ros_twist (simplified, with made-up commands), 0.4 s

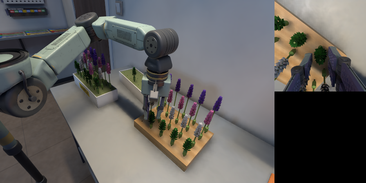R 572 -195 118, 0 0 -100, -65 76 0, 29. Base. Camera 297 -447 461, 51 64 -56, 79 -61 2

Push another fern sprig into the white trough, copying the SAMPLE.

twist: {linear: {x: 0.000, y: 0.000, z: -0.006}, angular: {x: 0.02, y: 0.01, z: 0.00}}
gripper: {position: 0.016}
cmd_vel: {linear: {x: 0.000, y: 0.000}, angular: {z: 0.000}}
